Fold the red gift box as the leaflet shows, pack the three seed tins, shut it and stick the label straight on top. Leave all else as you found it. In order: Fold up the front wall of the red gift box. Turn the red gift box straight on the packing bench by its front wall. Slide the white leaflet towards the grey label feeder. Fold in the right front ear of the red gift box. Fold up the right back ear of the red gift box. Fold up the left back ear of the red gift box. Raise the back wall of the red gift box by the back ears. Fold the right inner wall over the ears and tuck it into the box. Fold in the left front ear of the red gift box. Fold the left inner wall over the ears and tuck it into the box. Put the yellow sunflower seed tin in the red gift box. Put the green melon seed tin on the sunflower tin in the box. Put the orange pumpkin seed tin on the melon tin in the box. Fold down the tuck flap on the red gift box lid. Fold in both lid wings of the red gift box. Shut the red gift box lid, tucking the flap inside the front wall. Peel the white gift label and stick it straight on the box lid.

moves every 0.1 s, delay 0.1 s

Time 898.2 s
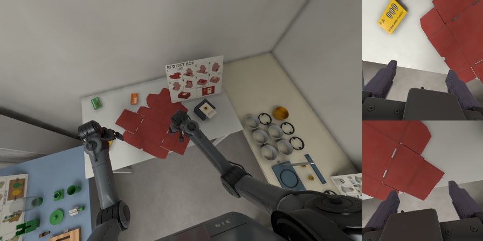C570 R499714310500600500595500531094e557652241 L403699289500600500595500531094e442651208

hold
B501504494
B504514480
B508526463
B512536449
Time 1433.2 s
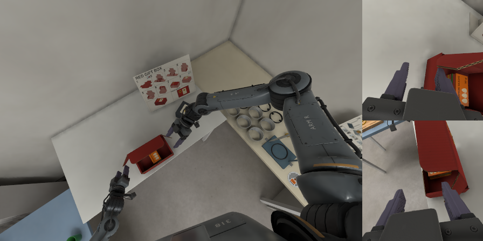C570 R488688288449570450444517581070e582591306 L415719252480567572577466553051e407628144

R511510506508516502500 L506485489499508505500
R510509507508516502484 L505485490499508505500
R510508509508517501500e525506490 L505486492499508505500
R511509509508517501493e522506490 L504486491499508505500
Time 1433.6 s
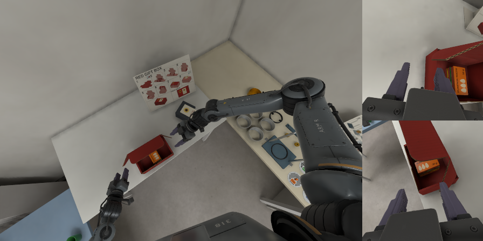C570 R492692290438573470463507593056e594594302 L417713248483566573585472545048e402622142

R511509508507516502500 L504486491500508505500
R510508507507515502497 L504486492500508506497
R508506506506514501500 L504487495499510507500e486485504
R505504504505512501500 L503489498498511507500
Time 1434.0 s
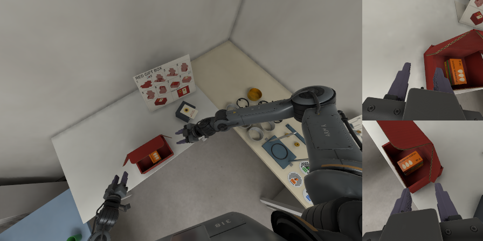C570 R497696294432573494487496599046e603597297 L419707244487566574592480534045e397615140

R499502503505510501500 L500490502498512508500
R497501501504508500497 L501492503498514509500
R496501500503506500500 L500493505499515509500
R495499500503506501500 L499493506499515509497
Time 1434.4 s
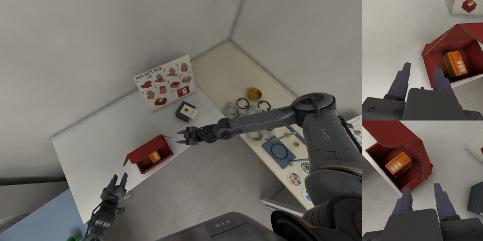C570 R497697295432573510502489599043e606601295 L420703244493567574598493516045e391609144

R495500500503506501500 L500493505498515510500
R495500500503506501500 L500493505498515510496
R494500500503506500500 L500493505498515509500
R494500499503506500497 L499493506498515509500
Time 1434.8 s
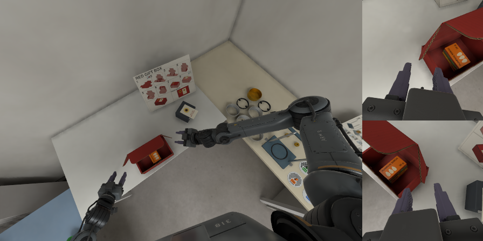C570 R495697296432571519512484598043e605605293 L420700246500568573599508493041e385604148

R494499499503505501500 L499493506498515510500
R496500499502505501500 L500494505498514509500
L500496502499509505500
R499500500501501500500
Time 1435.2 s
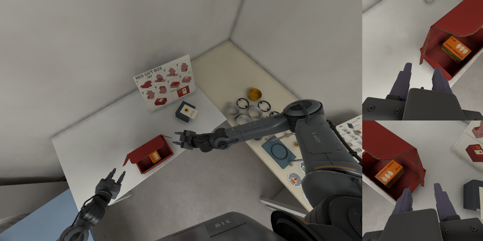C570 R493697295434570527519481596043e603608292 L420697249505571570594520473041e381599152

hold
hold
hold
hold
hold
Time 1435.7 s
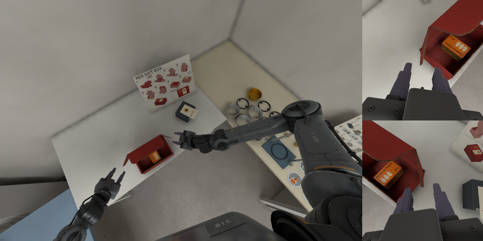C570 R493697295434570529521480596040e603609292 L420696249507571570592522468041e380598152

hold
R499500500e505507494
Re512515485
Re514518480 L500500500
Re513518479
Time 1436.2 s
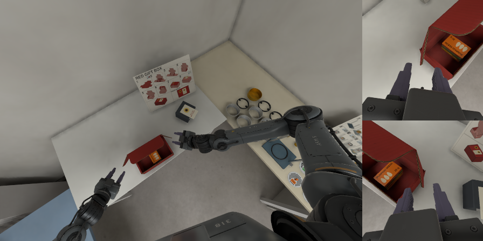C570 R492697295434570529521480596040e605612289 L420696249507571570592522468041e380598152

Re512519478
Re510519477
Re509518477
R501500500e507517477
